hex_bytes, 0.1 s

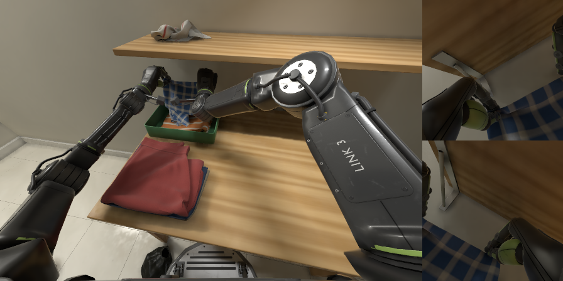R -33 263 620, -1 46 89, 8 -88 46, 0, tips 12 46 124, 21 47 125, 3 56 126, -12 47 122, -28 49 109. L -197 267 649, 31 46 83, -8 88 -46, 0, tips 14 -36 125, 20 -50 125, 5 -53 124, -12 -47 121, -28 -49 109. Base. Head 0 46. Camera 473, 0 72 69, 100 0 0

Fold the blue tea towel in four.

7EF82E861800800800FFF8008008008008008008008008008008008008008008007EF7DE85C800800800FFF800800800800800800800800800800800800800800800800800800800800
